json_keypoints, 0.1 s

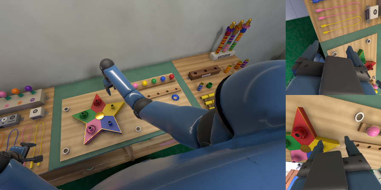R 643 -116 904, 0 0 -100, 17 -99 0, 72. L 438 388 958, 37 18 -91, 78 -59 20, 94. Base. Camera 93 -34 1617, 49 -27 -83, -48 -88 0
{"right": {"points": [642.5, -116.5, 1023.8, 634.6, -71.2, 903.9, 650.4, -161.6, 903.8]}, "left": {"points": [394.0, 367.0, 1068.0, 482.6, 354.4, 969.8, 393.7, 422.0, 947.0]}, "base": [0.0, 0.0, 0.000]}

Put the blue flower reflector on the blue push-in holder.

{"right": {"points": [642.3, -116.6, 1023.7, 634.5, -71.2, 903.8, 650.3, -161.6, 903.7]}, "left": {"points": [393.8, 366.7, 1068.0, 482.4, 354.2, 969.9, 393.5, 421.8, 947.1]}, "base": [0.2, 0.2, -0.113]}
